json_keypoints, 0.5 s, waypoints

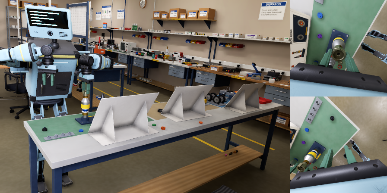R 502 -158 1090, 1 1 -100, -59 -80 -1, 36. L 561 67 1035, 0 0 -100, -99 -15 0, 41. Base. Camera 2032 -563 1438, -77 59 -25, 59 80 9
{"right": {"points": [501.3, -158.2, 1210.0, 518.8, -135.0, 1090.2, 485.2, -180.3, 1089.8]}, "left": {"points": [561.2, 67.1, 1155.3, 530.6, 62.5, 1035.4, 591.3, 71.6, 1035.2]}, "base": [0.0, 0.0, 0.000]}

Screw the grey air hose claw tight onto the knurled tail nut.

{"right": {"points": [501.7, -158.0, 1209.9, 519.0, -134.9, 1090.1, 485.7, -179.9, 1089.7]}, "left": {"points": [562.1, 67.4, 1155.2, 521.7, 61.5, 1035.2, 602.2, 73.0, 1035.1]}, "base": [0.1, 0.1, 0.000]}
